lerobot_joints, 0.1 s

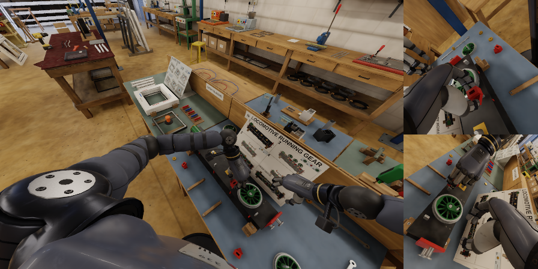R joints 103 57 -134 123 66 -22 14, 415 -162 228, 0 0 -100, 48 88 0, 38, tips 15 20 125, 24 73 125, 6 73 125, -10 41 66, -22 39 60. L joints 48 27 -67 94 86 -76 -65, 410 17 173, 0 0 -100, 51 86 0, 23, tips 15 -28 125, 24 -65 125, 7 -65 124, -10 -43 56, -22 -42 51. Torso joints 900. Base. Camera 121 35 770, 60 30 -74, 45 -89 0
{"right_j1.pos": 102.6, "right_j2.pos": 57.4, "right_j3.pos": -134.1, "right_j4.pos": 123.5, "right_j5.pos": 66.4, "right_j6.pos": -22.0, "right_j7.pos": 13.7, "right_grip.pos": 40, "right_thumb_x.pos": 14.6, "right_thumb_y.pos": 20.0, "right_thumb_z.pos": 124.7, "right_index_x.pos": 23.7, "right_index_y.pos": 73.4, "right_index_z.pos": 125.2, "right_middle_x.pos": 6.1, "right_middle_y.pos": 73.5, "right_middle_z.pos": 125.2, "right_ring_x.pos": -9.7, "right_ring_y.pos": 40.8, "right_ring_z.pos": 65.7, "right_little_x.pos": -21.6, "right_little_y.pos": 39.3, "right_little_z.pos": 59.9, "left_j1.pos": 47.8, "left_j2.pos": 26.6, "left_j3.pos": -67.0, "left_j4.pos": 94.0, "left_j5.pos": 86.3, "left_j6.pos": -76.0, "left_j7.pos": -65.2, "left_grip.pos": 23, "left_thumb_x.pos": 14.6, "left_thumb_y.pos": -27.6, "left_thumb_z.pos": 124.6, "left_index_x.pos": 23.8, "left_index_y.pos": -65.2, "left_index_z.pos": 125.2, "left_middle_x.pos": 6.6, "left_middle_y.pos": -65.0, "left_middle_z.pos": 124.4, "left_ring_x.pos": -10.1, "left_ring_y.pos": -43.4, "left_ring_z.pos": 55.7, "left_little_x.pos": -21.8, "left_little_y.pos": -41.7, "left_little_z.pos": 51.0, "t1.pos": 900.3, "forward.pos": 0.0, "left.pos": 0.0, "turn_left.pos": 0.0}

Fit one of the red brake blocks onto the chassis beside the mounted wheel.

{"right_j1.pos": 102.6, "right_j2.pos": 57.4, "right_j3.pos": -134.1, "right_j4.pos": 123.6, "right_j5.pos": 66.3, "right_j6.pos": -22.0, "right_j7.pos": 13.7, "right_grip.pos": 40, "right_thumb_x.pos": 14.5, "right_thumb_y.pos": 20.2, "right_thumb_z.pos": 124.7, "right_index_x.pos": 23.7, "right_index_y.pos": 73.9, "right_index_z.pos": 125.2, "right_middle_x.pos": 6.2, "right_middle_y.pos": 74.2, "right_middle_z.pos": 125.3, "right_ring_x.pos": -9.7, "right_ring_y.pos": 40.8, "right_ring_z.pos": 65.4, "right_little_x.pos": -21.4, "right_little_y.pos": 39.5, "right_little_z.pos": 60.0, "left_j1.pos": 47.5, "left_j2.pos": 26.5, "left_j3.pos": -67.0, "left_j4.pos": 93.8, "left_j5.pos": 85.9, "left_j6.pos": -75.5, "left_j7.pos": -65.0, "left_grip.pos": 8, "left_thumb_x.pos": 16.7, "left_thumb_y.pos": -49.5, "left_thumb_z.pos": 117.6, "left_index_x.pos": 22.6, "left_index_y.pos": -56.8, "left_index_z.pos": 122.1, "left_middle_x.pos": 5.7, "left_middle_y.pos": -56.5, "left_middle_z.pos": 121.1, "left_ring_x.pos": -10.3, "left_ring_y.pos": -43.7, "left_ring_z.pos": 55.4, "left_little_x.pos": -21.0, "left_little_y.pos": -40.8, "left_little_z.pos": 51.8, "t1.pos": 900.3, "forward.pos": 0.0, "left.pos": 0.0, "turn_left.pos": 0.0}
